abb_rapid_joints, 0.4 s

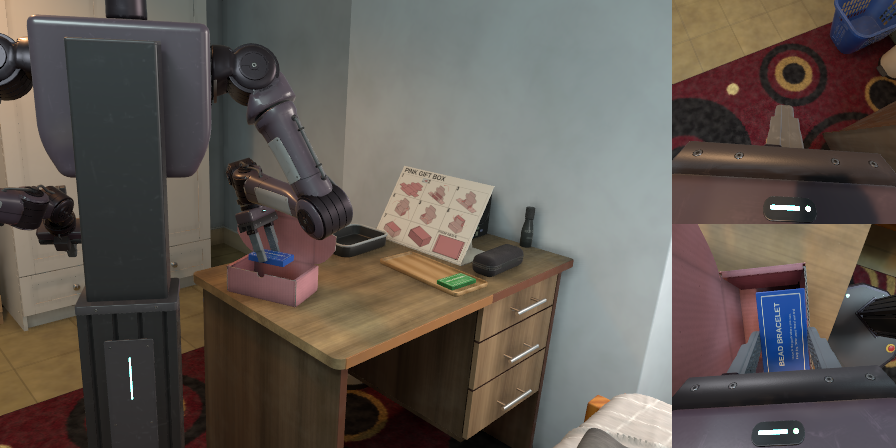R joints -24 28 -16 125 18 -113 132, 263 -281 111, -22 -29 -93, -80 60 0, 54. L joints -22 47 -35 122 21 -49 39, 390 205 85, 64 0 -77, 0 -100 0, 0. Torso joints 785. Base. Camera -1108 -139 610, 93 -21 -29, -21 -98 4
T_ROB_R: MoveAbsJ [-24.3,27.9,-15.5,125.5,18.3,-113.3,132.4], vmax, fine, tool0;
T_ROB_R: g_MoveTo 54.4;
T_ROB_L: MoveAbsJ [-22.5,46.9,-34.9,122.0,20.5,-49.3,39.2], vmax, fine, tool0;
T_ROB_L: g_MoveTo 0.0;
Set_torso [785.3];
Set_base [0.0,0.0,0.0];

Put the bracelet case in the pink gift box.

T_ROB_R: MoveAbsJ [-22.3,27.4,-16.8,124.3,17.9,-113.8,133.0], vmax, fine, tool0;
T_ROB_R: g_MoveTo 44.6;
T_ROB_L: MoveAbsJ [-22.5,46.9,-34.9,122.0,20.5,-49.2,39.2], vmax, fine, tool0;
T_ROB_L: g_MoveTo 0.1;
